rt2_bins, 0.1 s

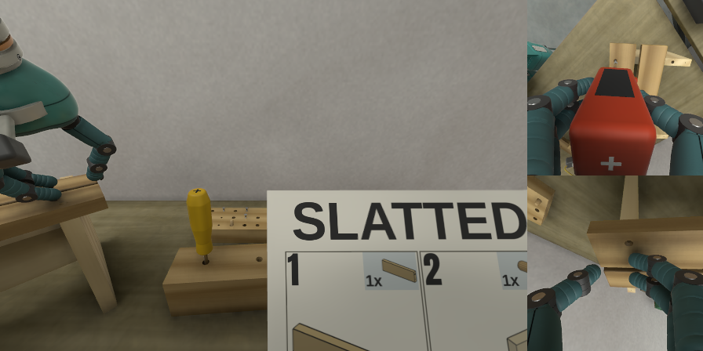R 429 256 973, 46 26 -85, -65 75 -12, 29, tips 0 -24 146, 12 22 147, -12 22 147. L 231 430 1125, -3 0 -100, 71 70 -2, 35, tips 0 25 144, 12 -27 146, -12 -27 146. Base. Head 0 22. Camera 200 0 1069, 93 0 -37, 0 -100 0

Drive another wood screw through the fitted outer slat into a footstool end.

0 128 128 128 128 128 128 183 128 128 128 128 128 128 128 128 128 128 128 127 128 128 128 215 128 128 128 128 128 128 128 128 128 128 128 128 128 128
